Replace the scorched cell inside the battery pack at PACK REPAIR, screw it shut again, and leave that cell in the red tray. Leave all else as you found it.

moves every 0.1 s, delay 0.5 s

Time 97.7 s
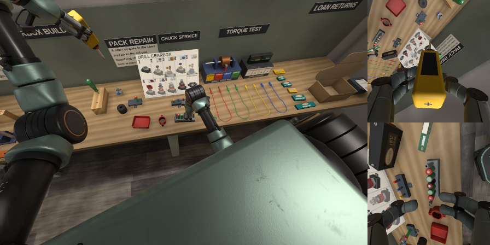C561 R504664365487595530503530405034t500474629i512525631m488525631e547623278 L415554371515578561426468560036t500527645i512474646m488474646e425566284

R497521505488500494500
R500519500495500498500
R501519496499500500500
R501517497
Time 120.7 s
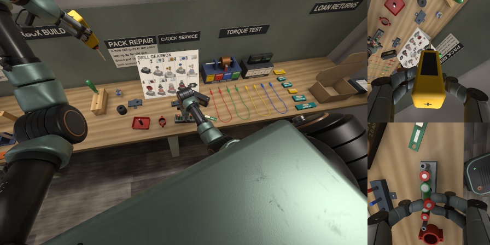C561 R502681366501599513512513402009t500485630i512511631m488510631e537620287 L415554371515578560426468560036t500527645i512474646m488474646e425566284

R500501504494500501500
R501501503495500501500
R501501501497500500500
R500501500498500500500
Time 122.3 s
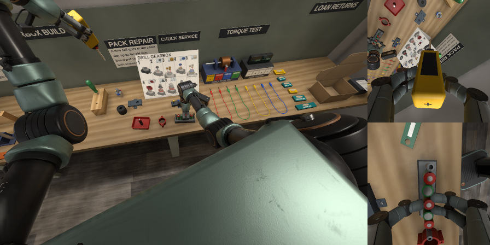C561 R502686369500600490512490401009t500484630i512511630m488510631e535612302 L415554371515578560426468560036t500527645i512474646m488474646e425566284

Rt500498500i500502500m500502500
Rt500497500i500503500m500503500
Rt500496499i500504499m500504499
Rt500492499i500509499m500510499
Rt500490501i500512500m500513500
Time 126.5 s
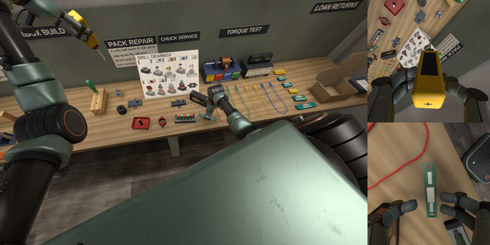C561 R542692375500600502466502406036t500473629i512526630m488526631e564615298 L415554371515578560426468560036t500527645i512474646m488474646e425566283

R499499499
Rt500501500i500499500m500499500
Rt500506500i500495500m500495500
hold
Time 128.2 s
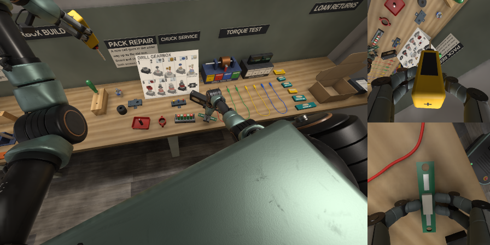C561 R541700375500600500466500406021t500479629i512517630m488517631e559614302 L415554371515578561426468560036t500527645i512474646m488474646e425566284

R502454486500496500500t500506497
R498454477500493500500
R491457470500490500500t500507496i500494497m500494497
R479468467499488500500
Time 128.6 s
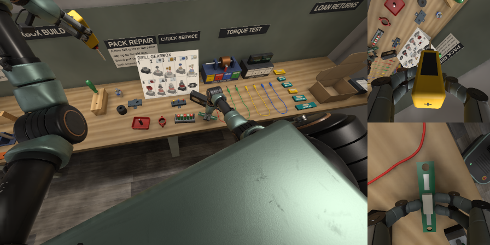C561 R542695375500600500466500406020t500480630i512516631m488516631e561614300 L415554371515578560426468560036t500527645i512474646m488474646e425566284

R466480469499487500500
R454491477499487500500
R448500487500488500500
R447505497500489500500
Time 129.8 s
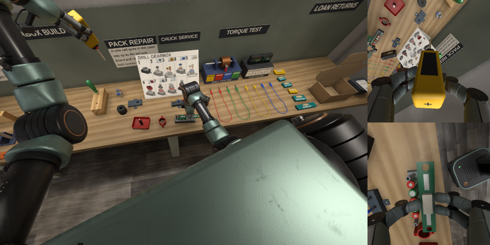C561 R508673359500600500504500400020t500480630i512516631m488516631e543620288 L415554371515578560426468560036t500527645i512474646m488474646e425566284

R501502506
R500505512
R500506514500500499500
R501506512
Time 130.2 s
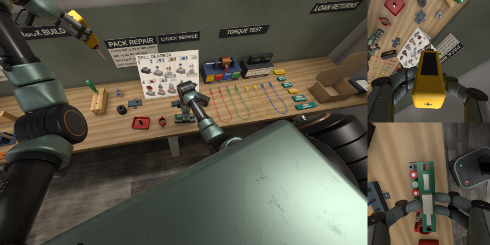C561 R502674361500600500506500400020t500480630i512516631m488516631e538619289 L415554371515578561426468560036t500527645i512474646m488474646e425566284

R501505507
R500505502501500500500
R500502500
hold
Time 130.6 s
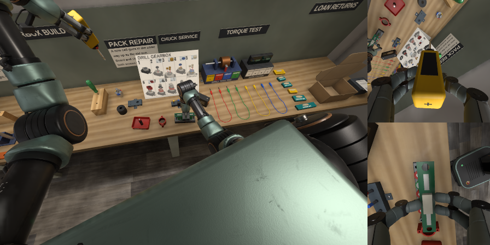C561 R502676365500600500506500400020t500480630i512516631m488516631e538618292 L415554371515578561426468560036t500527645i512474646m488474646e425566284

hold
hold
R500500498
R500502498
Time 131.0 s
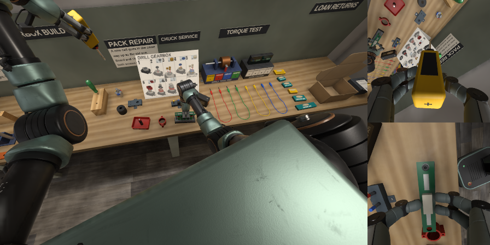C561 R502679368501600500506500400020t500480630i512516631m488516631e537616296 L415554371515578561426468560036t500527645i512474646m488474646e425566284

R500503498501500500500
R499502499
hold
R500499498
R501499498
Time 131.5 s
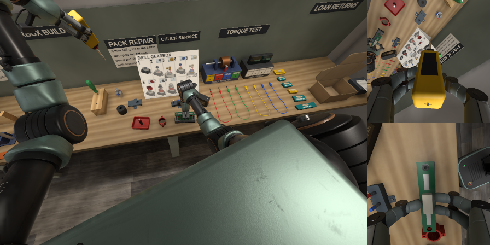C561 R502679368501600500506500400020t500480630i512516631m488516631e537616296 L415554371515578560426468560036t500527645i512474646m488474646e425566284

hold
R501499499
R501499499
R500499499
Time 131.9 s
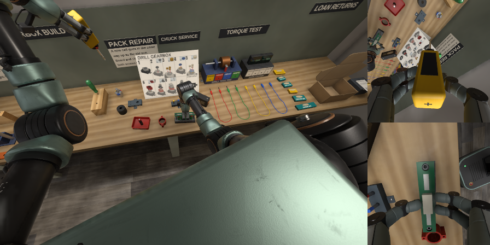C561 R502680368501600501506501400020t500479630i512516631m488516631e536616296 L415554371515578561426468560036t500527645i512474646m488474646e425566284

hold
hold
R500501498
R500503498
R501504498
R501504499
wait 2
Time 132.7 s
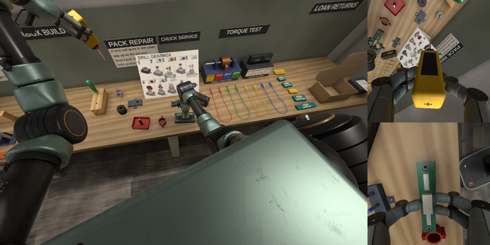C561 R502681368501600501506501400020t500480630i512516631m488516631e536616296 L415554371515578561426468560036t500527645i512474646m488474646e425566284

hold
Rt500504498i500497499m500497499 L509512494499503495500
Rt500501500i500499500m500499500 L517527490498507489500
Rt500499500i500501500m500501500 L522538487497510485500
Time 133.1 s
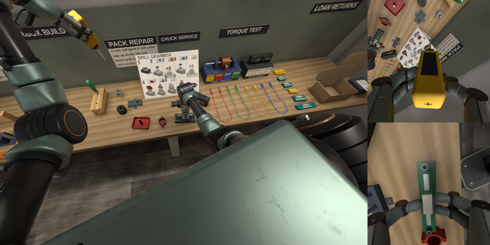C561 R502683368501600501506501400020t500479630i512516631m488516631e536616296 L415554371515578560426468560036t500527645i512474646m488474646e425566284

R500498498t500497500i500503500m500503500 L524539486497511483500
R500492498t500495500i500505500m500505500 L526542486497511482500
R500484498t500490501i500511500m500511500 L525541486497510483500
R500472499500500501500t500487503i500518505m500518505 L526543486497511483500
R499463499499500503500t500485511i500523516m500523516 L525541487497511483500
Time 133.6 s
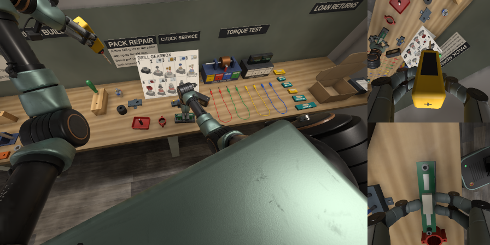C561 R502683368501600501506501400020t500479630i512516631m488516631e536616296 L418560369524578558427475564036t500527645i512474646m488474646e425571282

R495454499496499508500t500482514i500520514m500520514 L526543486496511483500
R490451498493498513500t500487511i500512509m500512509 L526543487497511483500
R487448498491498518500i500505503m500505503 L526543487497511483500
R486451498490497522500 L524539488497510484500
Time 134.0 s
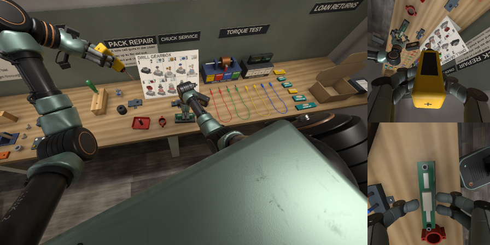C561 R502681368501600501506501400027t500476630i512519631m488519631e537616295 L428575365548572551433493574036t500527645i512474646m488474646e425584276

R484451498489497525500 L520533489497508487500
R482451497488496526500 L516525491498506490500
R481454496487496527500 L509512494
R481456497487497527500t500499500 L503503496500501498500
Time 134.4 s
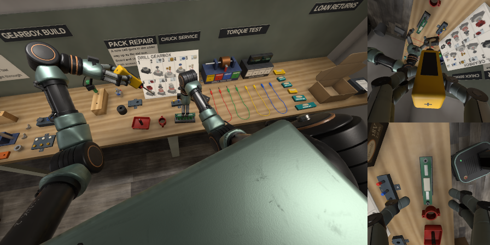C561 R499662368490599496507497400074t500455644i512545645m488545645e539615299 L441596359574557536448514584036t500527645i512474646m488474646e427594270

R480457497487497528500
R481461496488496527500 L499498498
R484468497490497522500
R488476497492498517500
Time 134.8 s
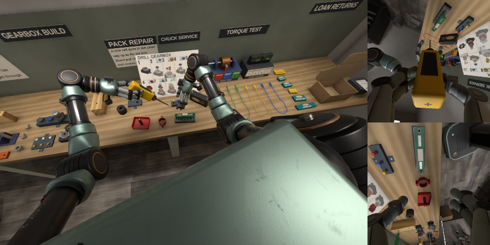C561 R491642367458589480515485402078t500452645i512547647m488547647e547611308 L450611355587542524463527589036t500527645i512474646m488474646e428598267

R493486497495499510500
R497495497
hold
R500499498
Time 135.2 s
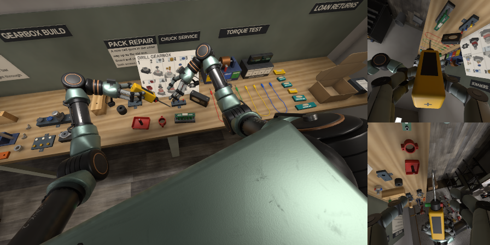C561 R483624366430561463528476407078t500452645i512547647m488547647e551606314 L451612354588541523464527589036t500527645i512474646m488474646e428598267

hold
hold
hold
R499499497
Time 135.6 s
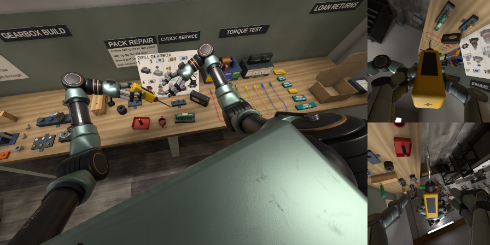C561 R479617365422547457534474410079t500452645i512547647m488547647e551604316 L451612354588541523464527589036t500527645i512474646m488474646e428598267

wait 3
R490506492500500502500
R479513486501501503500
R474516483
R474513484500500501500
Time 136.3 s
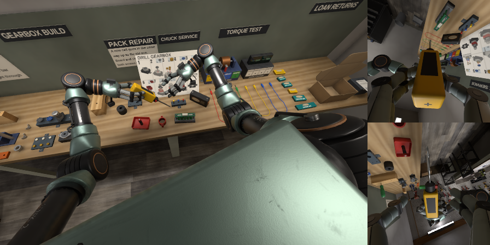C561 R479617365422547458534474410079t500452645i512547647m488547647e551604316 L451612354588541523464527589036t500527645i512474646m488474646e428598267

R478511487500500501500
R484508489
R494503489
R501498488
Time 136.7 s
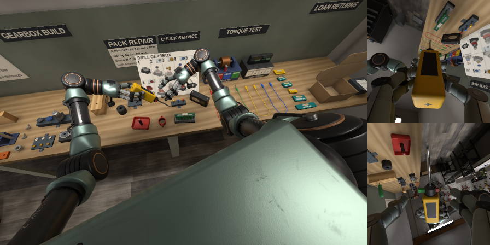C561 R473621362421545458534475409079t500452645i512547647m488547647e549607313 L451612354588541523464527589036t500527645i512474646m488474646e428598267

R505495488
R505495488
R505496488
R504496488t500502500
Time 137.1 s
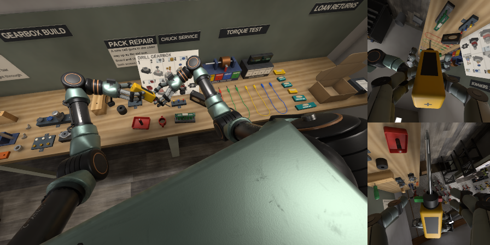C561 R465626357421544458534475409079t500452645i512547647m488547647e543609309 L451612354588541523464527589036t500527645i512474646m488474646e429598267

hold
R501498496
Rt500504501
hold
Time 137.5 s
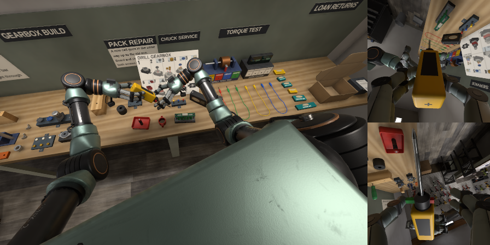C561 R466625353420544459534475409080t500450645i512547647m488547647e545612305 L451612354588541523464527589036t500527645i512474646m488474646e428598267

R501498500t500503501i500496499m500496499
R505496510t500502500i500489489m500489489
R510494521t500505500i500498500m500498500
R514492524t500511499i500497502m500497502
R518491521t500516499i500496504m500496504
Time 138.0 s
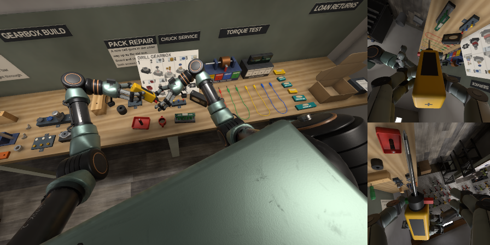C561 R468624351420544459534475409081t500449645i512547647m488547647e547613303 L451612354588541522465528589036t500527645i512474646m488474646e428598267

R525489521501501499500t500501500i500497495m500496495
R533491523501503498500t500501493i500498493m500498493
R539500523502507496500i500500493m500500493
R543511522504511494500i500499495m500499495
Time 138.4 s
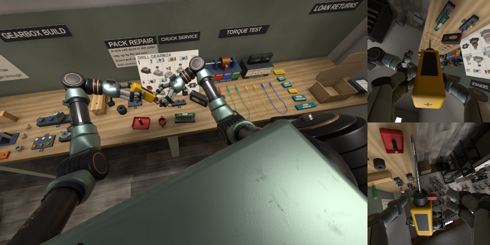C561 R470623356420544458534475409071t500451646i512539641m488539641e547611307 L451612355588541523464527589036t500527645i512474646m488474646e428598267

R544519521505514493500t500503494
R543523518505515492500t500502501i500498500m500499500
R541526516505516491500t500499500i500500499m500500499
R541529516505517491500t500501500
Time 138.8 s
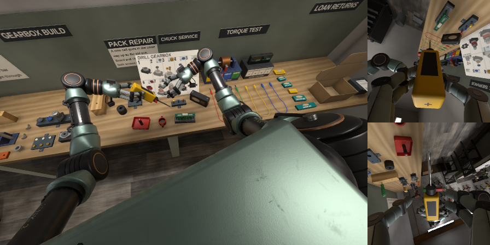C561 R478620364421545459533475409059t500461645i512537643m488537643e553606314 L451612354588541523464527589036t500527645i512474646m488474646e429598267

R539529514505517491500t500503500i500497498m500497498
R539530514506517491500t500500499i500500499m500501500
R539531514506517490500t500500497m500501500
R538532513506517490500t500499497
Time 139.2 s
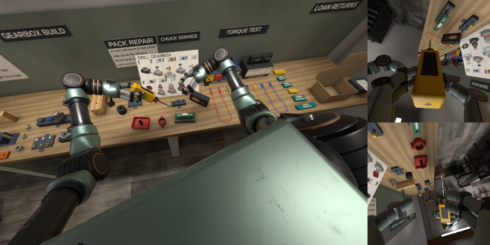C561 R496626375419554475515478404057t500462637i512536637m488536637e568605312 L451612354588541523464527589036t500527645i512474646m488474646e428598267

R536531512506517491500
R536532512506517491500
R537533512505517490500
R534531511505516490500
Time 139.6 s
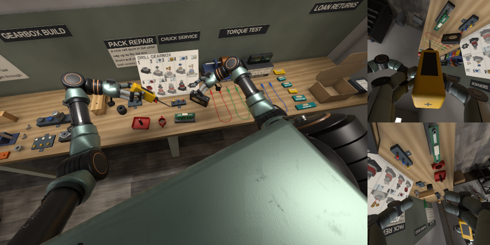C561 R513639382424565498489485402054t500464638i512535636m488535636e582604306 L450612354588541523464527589036t500527645i512474646m488474646e428598267

R529527509505514492500
R522521506504511494500
R512511503502507496500
hold
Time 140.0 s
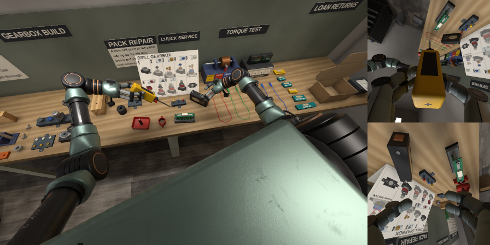C561 R532655390438575525461498408056t500463635i512535635m488536636e590604299 L450612354588541523464527589036t500527645i512474646m488474646e428598267

hold
hold
hold
hold
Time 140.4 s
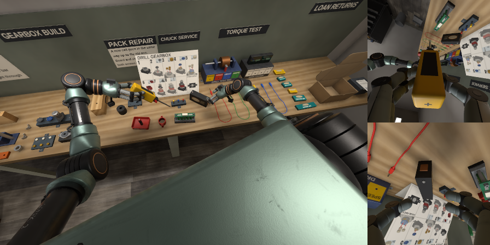C561 R545667395454579540443509418056t500463635i512535635m488536636e591605295 L450612355588541523464527589036t500527645i512474646m488474646e428598267

R499497498
hold
hold
hold
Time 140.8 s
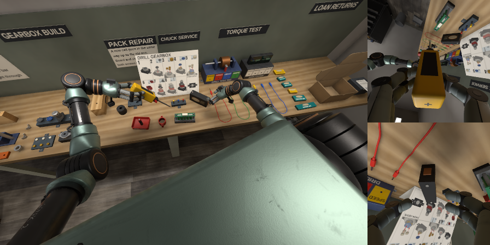C561 R546668396456579542441510420056t500463635i512535635m488536636e591606295 L450612355588541523464527589036t500527645i512474646m488474646e428598267

R498514501
R496529503
R493532506
R491528508
R489523509
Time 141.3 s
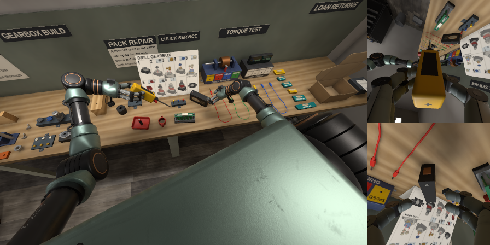C561 R545668396456579542441510419056t500463635i512535635m488536636e591606295 L450612355588541523464527589036t500527645i512474646m488474646e428598267

R488520509
R490516508
R491512506
R495506502
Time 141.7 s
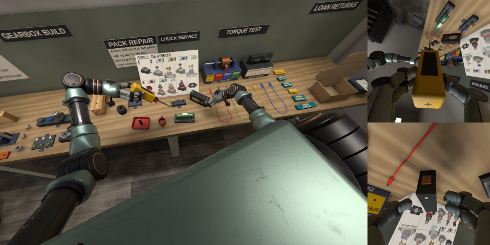C561 R544678398456579541442509419056t500463635i512535635m488536636e583609298 L450612355588541523464527589036t500527645i512474646m488474646e428598267

hold
hold
R500498498
hold
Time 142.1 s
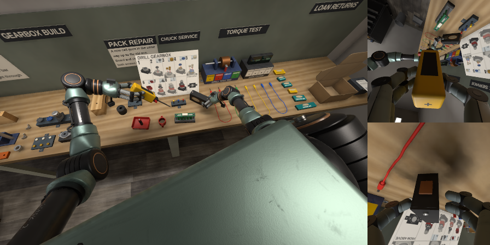C561 R539688402456579542442509419056t500463635i512535635m488536636e572609304 L450612354588541523464527589036t500527645i512474646m488474646e428598267

Rt500502498i500496495m500496495
Rt500505495i500495495m500495495
hold
Ri500496499m500496498
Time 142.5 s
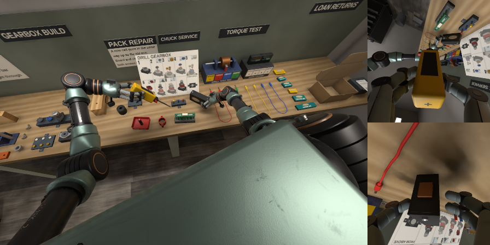C561 R538689403456579542442510419056t500463635i512535635m488536636e570609306 L450612354588541523464527589036t500527645i512474646m488474646e428598267

Ri500495500m500496499
Rt500501500i500495500m500495500
Rt500502500i500495500m500495500
Rt500503500i500495500m500495500
Rt500498501i500499500m500495500
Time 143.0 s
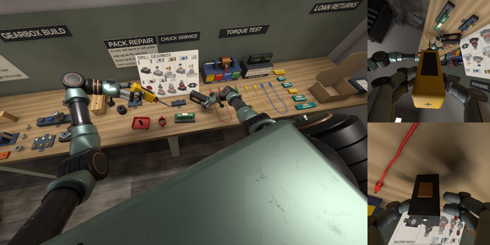C561 R538689403456579542442510419047t500467631i512531631m488531631e570609306 L451612354588541523464527589036t500527645i512474646m488474646e428598267

Rt500504499i500498499m500498499
Rt500510497i500494498m500495498
Rt500516494i500491496m500492496
R500497498t500515494i500489495m500490495 L497497497500500501500
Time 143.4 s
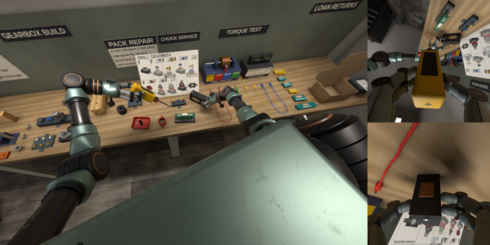C561 R538689403456579542442510419042t500468630i512526631m488527631e570609306 L450612354588541523464527589036t500527645i512474646m488474646e428598267

R500491498t500515494i500488495m500489495 L485493492499499507500
R500484498t500514495 L471487487498497514500
R499475498 L459481489497496518500
R498467497 L454477495496495519500
R489460497501499500500 L453474502496495518500
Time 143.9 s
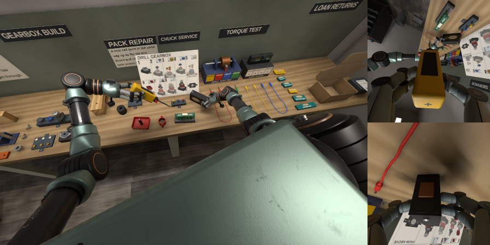C561 R538689403456579542442510419038t500470630i512525631m488525631e570609306 L450612354588541523464527589036t500527645i512474646m488474646e428598267

R479458496500497500500 L454473507496494517500
R469460494499496500500 L456473509497494515500
R463460493499495500500 L456471510497494515500
R458462491499494499500 L456471510497493515500
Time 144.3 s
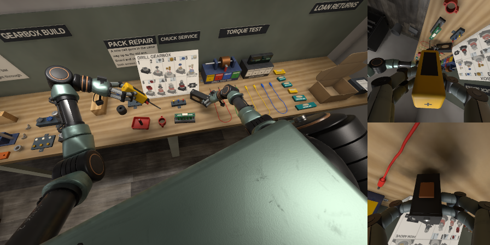C561 R538684403456580542442510419037t500471629i512525630m488525631e573609303 L440608351579556525457523587036t500527645i512474646m488474646e424597266

R458465491499494499500 L457471509497493514500
R457467491499494500500 L458471508497493513500
R457467491499493500500 L459471507498493512500
R456468490499493499500 L466475505498493510500
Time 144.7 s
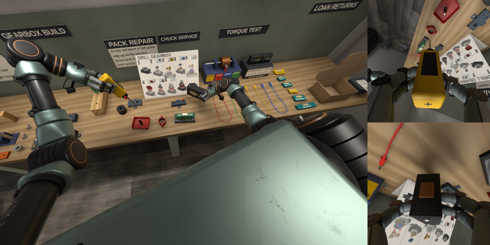C561 R531668402455580540444510418037t500471629i512525630m488525631e576610301 L420598355560575527445516582036t500527645i512474646m488474646e416585272

R456469491499494499500 L474481502499495508500
R455469491499494500500 L486489500499497505500
R454469491499493500500
R455470491499493499500 L501498497
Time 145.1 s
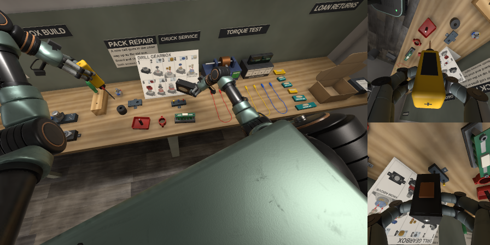C561 R513653399453581535451509413037t500471629i512525630m488525631e569611303 L401587359541587527435507575036t500527645i512474646m488474646e410568278

R455471491498494499500 L501497497501500500500
R455471490498494499500
R455471490499494499500
R455471490499494499500 L502498497
